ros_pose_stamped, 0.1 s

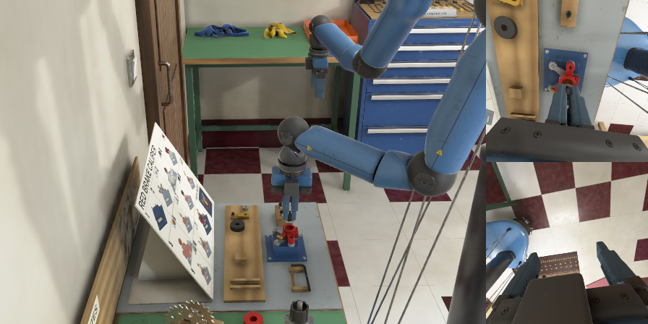R 242 -703 175, 0 0 -100, 0 -100 0, 94. L 409 -15 108, 1 -1 -100, -100 9 -1, 9. Base. Camera 556 1164 881, -2 -88 -47, -100 3 -1
right_pose: {position: {x: 0.2423, y: -0.7030, z: 0.1750}, orientation: {x: 1.000, y: 0.000, z: -0.001, w: 0.000}}
right_gripper: {position: 0.0940}
left_pose: {position: {x: 0.4087, y: -0.0146, z: 0.1081}, orientation: {x: -0.674, y: 0.739, z: -0.006, w: 0.001}}
left_gripper: {position: 0.0088}
base: {forward: 0.0000, left: 0.0000, turn_left: 0.000}

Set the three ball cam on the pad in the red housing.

right_pose: {position: {x: 0.2422, y: -0.7031, z: 0.1749}, orientation: {x: 1.000, y: 0.000, z: 0.000, w: 0.000}}
left_pose: {position: {x: 0.4089, y: -0.0146, z: 0.1079}, orientation: {x: -0.674, y: 0.739, z: -0.002, w: 0.003}}
left_gripper: {position: 0.0000}
base: {forward: 0.0000, left: 0.0001, turn_left: 0.000}
